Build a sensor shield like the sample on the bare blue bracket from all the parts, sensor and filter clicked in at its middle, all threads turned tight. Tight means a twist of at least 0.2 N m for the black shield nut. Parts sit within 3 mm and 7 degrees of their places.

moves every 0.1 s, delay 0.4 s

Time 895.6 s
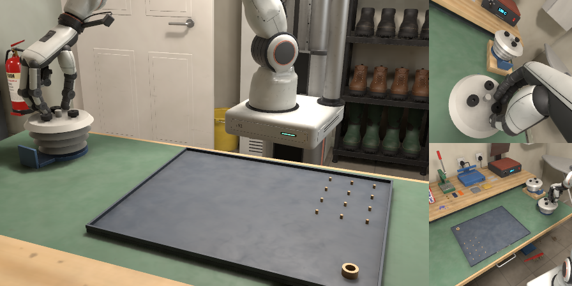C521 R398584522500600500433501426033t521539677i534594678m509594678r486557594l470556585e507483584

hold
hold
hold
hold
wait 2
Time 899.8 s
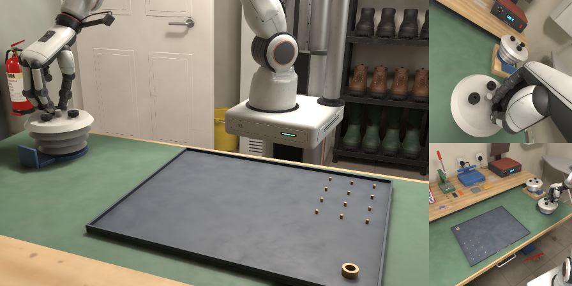C521 R398584522501600500436500423014t521545676i533581678m509580678r486559581l469559573e505483584

R501499501500513500500
R501499501500515500500
R500499501500515500500
R500499501500515500500
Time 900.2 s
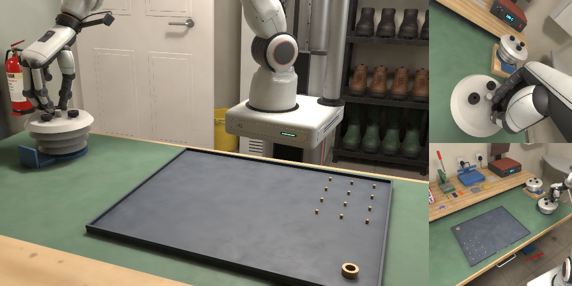C521 R398584522501600500433500426014t520545676i534581678m509580678r486560580l469559573e506483584

R501499501500516500500t509529490m499485493r499501499
R501499501501516501500
R501499501501515501500t512529490m498483492
R501499501500515500500
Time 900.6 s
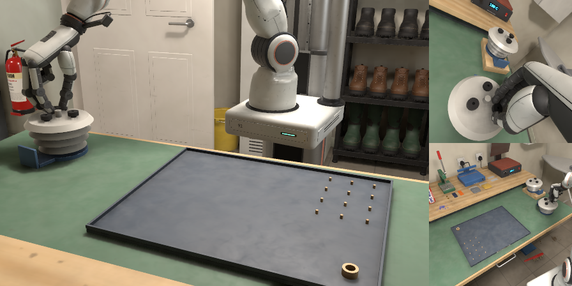C521 R398584522502600499418501442014t516545676i534580678m509582678r486560580l469559573e510482584

R501499501500516500500
R501498500500516500500t514529490
R501499499500515500500
R501499499500516500500t515529490m500486493
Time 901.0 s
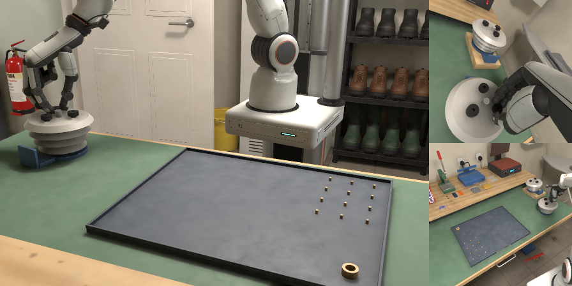C521 R398584522501600498408500462014t515546676i534580678m509582678r485561579l469560572e512481583

R501499500500516500500
R501499500501516499500
R501499501501514499500
R501499501500508500500
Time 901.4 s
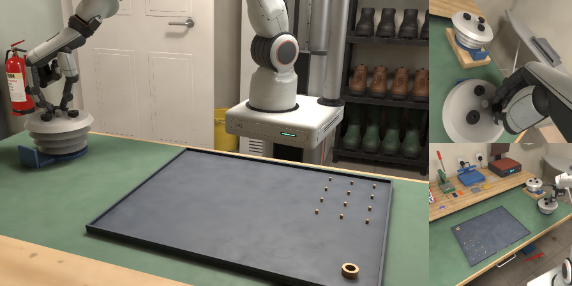C521 R398584522500600497401500484012t516546676i534580678m508580678r485561579l469560572e513481581

R501499501500503500500t513529490m499483492
hold
R501499501500500500500
hold
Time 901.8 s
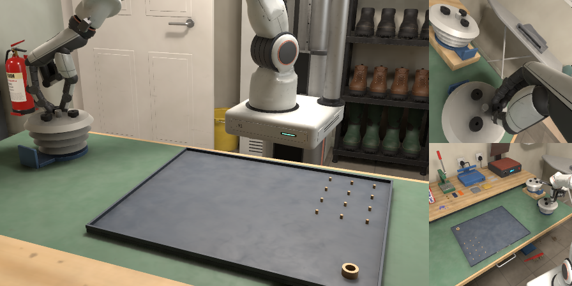C521 R398584522500600498400500501013t518546676i534579678m509582678r485561579l469560572e513481579

hold
hold
hold
Rt510520494i498491497m499487495
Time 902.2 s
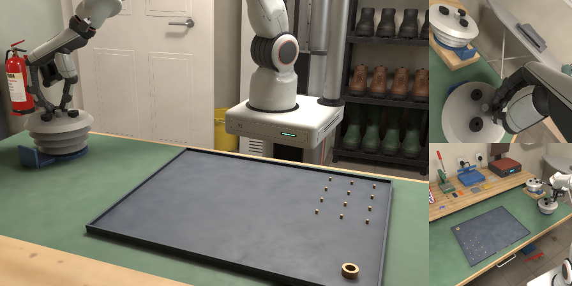C521 R398584522500600498400500500013t519546676i534579678m510582678r485561579l469560572e513481579

Rt503506499i499497499m500496499
Rt500499500i500501500m500501500
R501499501t500499500i500502500m500501500
R501499501t501499500i500502500m500502500
Rt501498500i499502500m500502500
Rt501494500i500508500m500508499r500499502l500499502
Rt502492500i500513500m500512499r500498506l501497504
Rt502495500i499512499m499509499r500498505l502496506
Rt502500500i499505500m499503500r500498509l501499505
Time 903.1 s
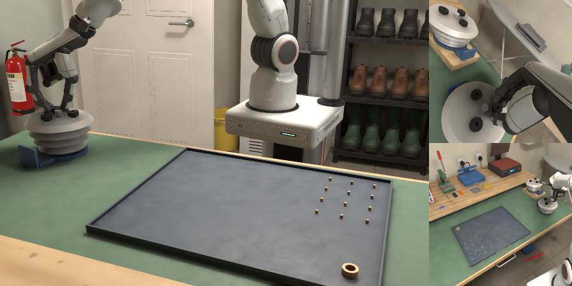C521 R398584522500600498400500501018t518544676i535582678m510585679r485561579l469560572e513481579

Rm500499500l500499504
Rr500499506
R501498500500498500500i500499500m500499500l500500502
R501498500500492500500r500500503l501500502
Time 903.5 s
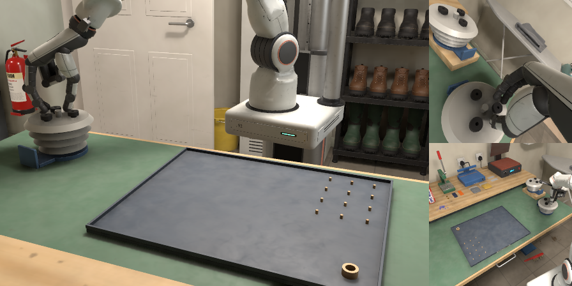C521 R398584522500600498400500502037t520537676i534595677m509596678r486558585l470556577e513481579

R501499501500486500500l501500502
R500499501500482500500l501500502
R500499501500480500500l501500502
R500499501500479500500
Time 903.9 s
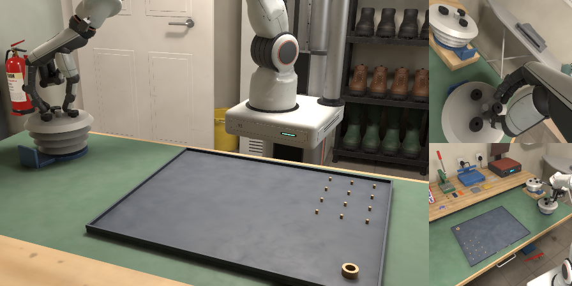C521 R398584522500600498400500499034t521539676i533594678m509594678r486557592l469556581e513481580

R500499501500480501500
R500499500499480501500l500500501
R501499501499480500500
R500499501500480499500
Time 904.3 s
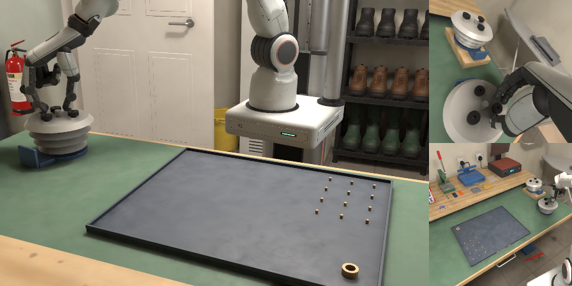C521 R398584522501600499404501472034t521539676i533594678m509594678r486557594l470556584e513481582

R500499500500480500500
R500499500499481500500
R501500501499482499500
R501499500499488499500
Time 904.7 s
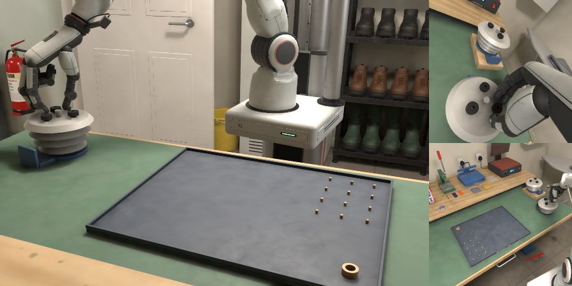C521 R398584522501600500417500444034t521539676i533594678m509594678r486557594l470556585e510482584

hold
hold
hold
Ri500499500m500499500
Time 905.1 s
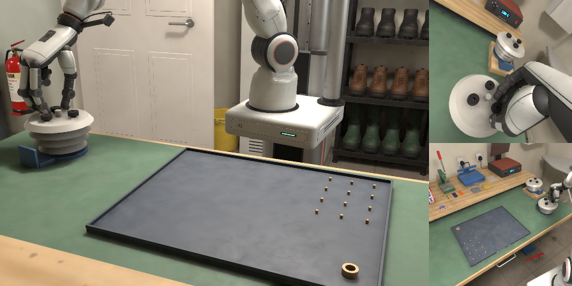C521 R398584522501600501435501424034t521539676i533594678m509594678r486557594l470556585e506483584

Rt500504500i500496500m500495500
hold
Ri500496500m500495500
Rt500503500i500496500m500495500
Rt500503500i500496500m500495500
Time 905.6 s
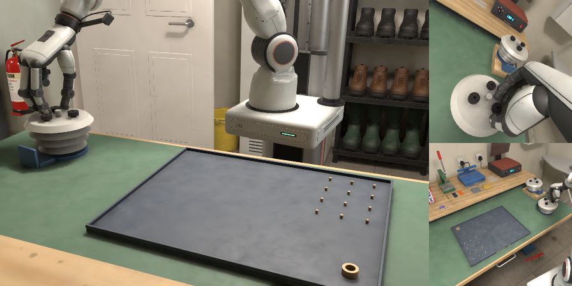C521 R398584522501600500436501423032t521539676i533593678m509592678r486557594l470556585e505483584

Rt500503500i500495500m500495500
Rt500498500i500495500m500495500
Rt500498500i500495500m500495500
Ri500495500m500499500
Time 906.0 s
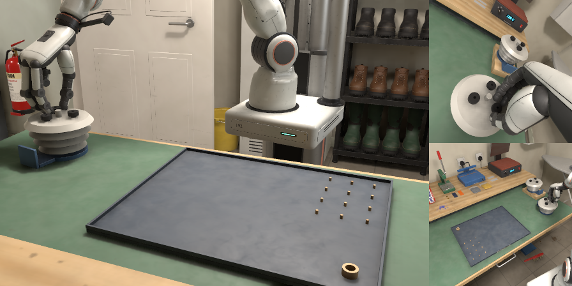C521 R398584522501600500436501423022t521543676i533587678m509586678r486557594l470556585e505483584

Rt501510498i499497499m500497498r500500499l501500499
Rt502521495i498492497m500492496r500500496l501500496
Rt503527492i498489495m499489494
Rt502520494i499491496m499491496r500500496l501501496
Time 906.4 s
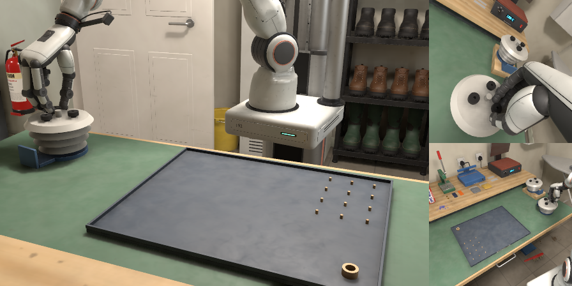C521 R398584522501600500436501423019t521541677i534583678m509581678r486557594l470556585e505483584

Rt502520494i498490496m499490496r500500496l501501496
Rt502523493i498489496m500489495r500501496
Rt503526492i497488496m500488495r500501496l500501497
Rt503529490i497487495m499486493r500501496l500501497
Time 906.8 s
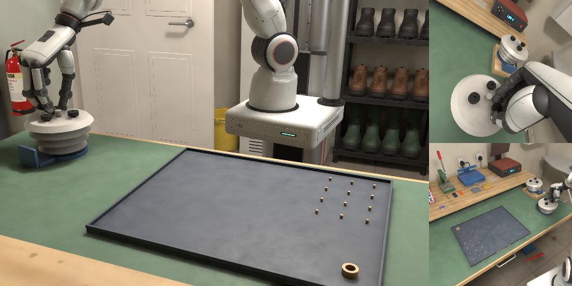C521 R398584522501600500436501423014t521546676i534582677m508581677r486557590l470556581e505483584

R500499500500505501500m499486494r500501496l500501497
R500499501500511501500r500501496l500501497
R500499501500515500500t504529490l500501497
R501499501500516500500m499486493r499502498
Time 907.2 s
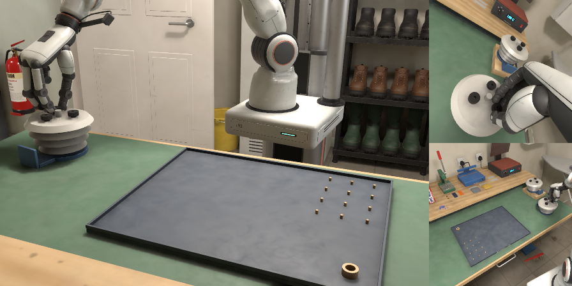C521 R398584522501600500436501423014t521546676i534582677m509581677r486558585l470558576e505483584

R501499501500515500500
R501499502500515501500t508529490r499502499
R501499502500516501500
R501499501500515500500t511528490m499483492r500502499
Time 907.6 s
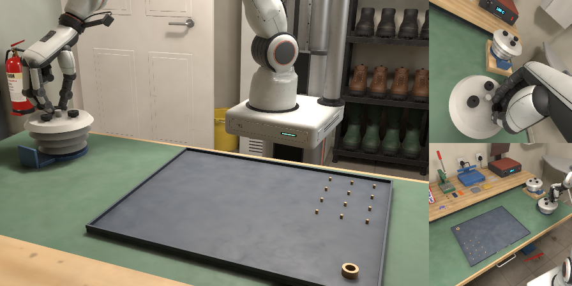C521 R398584522501600499423501436014t518546676i533581677m509582678r486559581l469559573e509482584

R501499501500515500500
R501499501500516500500
R501499500500512500500t514528491
R501499500500508500500
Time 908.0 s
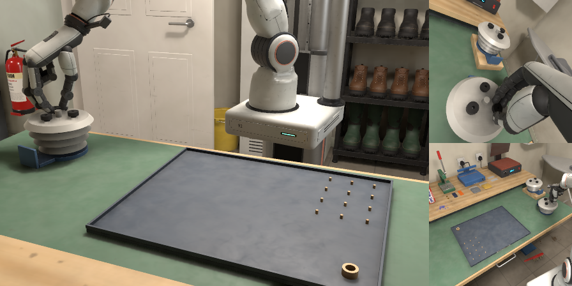C521 R398584522501600499411500455014t515546676i533581677m510583678r486561580l469559572e512481583

R501499500500506500500
R501499499500506500500t515529490
R502499499500506500500
R502499500500506500500t517529490
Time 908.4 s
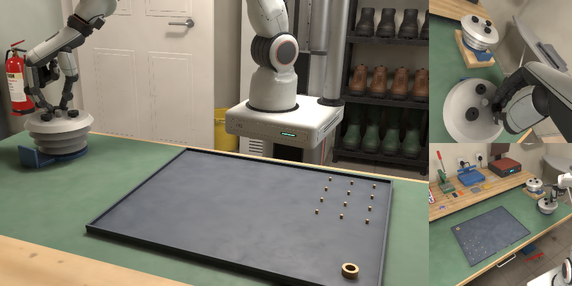C521 R398584522500600498404500471013t515546676i534581677m510581678r486561580l469559572e513481582

R501499500500509499500
R501499500500513499500
R501499500500512500500
R501499500501508500500
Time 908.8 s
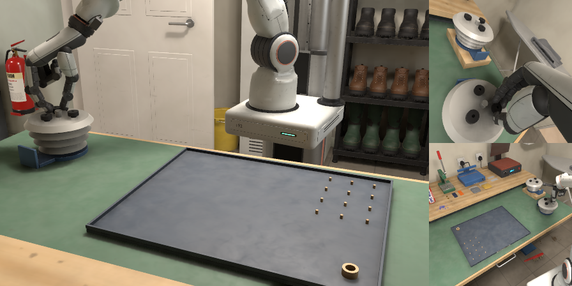C521 R398584522500600497402499479013t515546676i534581677m510581678r486561580l469559572e513480582

R501499500501506500500
R501499500500506500500
R501499501500500500500
hold
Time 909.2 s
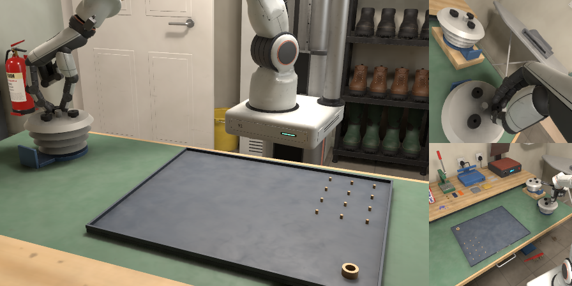C521 R398584522500600497400500493014t521546676i534581677m510581678r486561580l469559572e513481580

Ri497488496m498483492
hold
hold
Rt511527491i497489496m498484492
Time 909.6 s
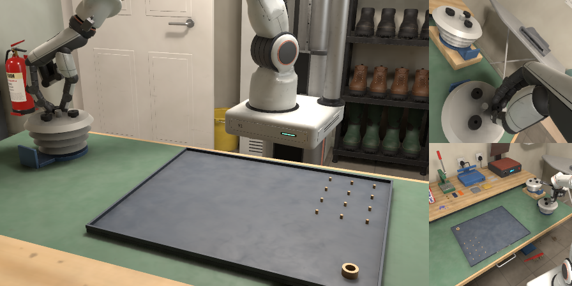C521 R398584522500600498400500494014t521546676i534581677m510582678r486561580l469559572e513481580

Rt505514496i499495498m499492496
Rt500499500i500501500m501500500
Rm501501500
Rt500498500i500502500m501502500
R501499501t501499500i500502500m500502500
Rt501497500i500503500m500503500
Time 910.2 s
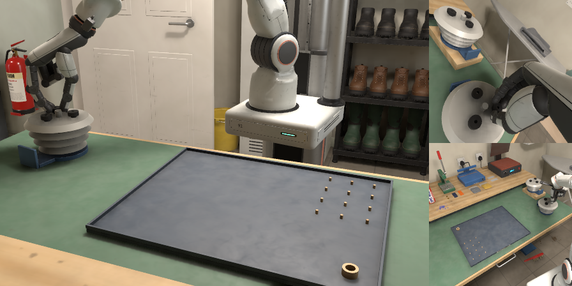C521 R398584522500600498400500494015t521545676i534581677m508582678r486561580l469559572e513481580

Rt501492500i500510500m500511500r500500504l501497503
Rt500494500i500512500m500510500r500497508l501497508
Rt500498500i499508500m500507500r500498505l500498506
Ri499502500r500497508l500499504
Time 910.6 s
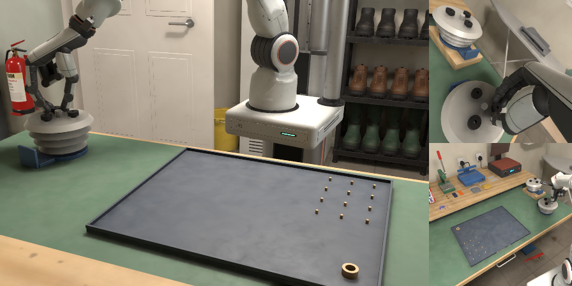C521 R398584522500600498400500495020t521543676i534585678m509585678r486561580l469559572e513481580

Rt500502500r500498506l500500502
R501498500r500498506l501500502
R501491500r500500503l501500502
R501481500r500500502l501500502
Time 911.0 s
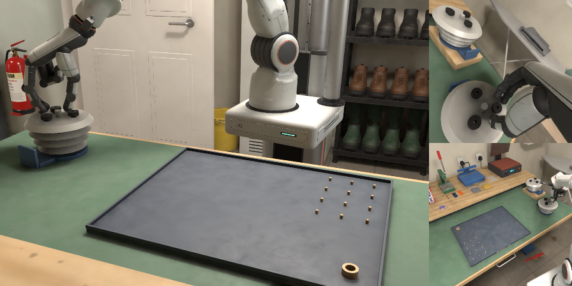C521 R398584522500600498400500495035t521538676i534595678m509594678r486559587l469556579e513481580

R500471497500498500500l500500503
R500465491501494500500
R499478481501490500500l500500502
R498503471501487500500
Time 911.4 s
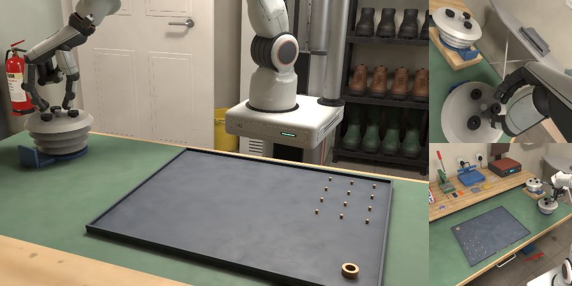C521 R398580522500600498400500495034t521539676i533594678m509594678r486557593l470555582e514480581

R498519471501488499500l501500501
R498517477500490500500
R500509487500493500500
R501503496
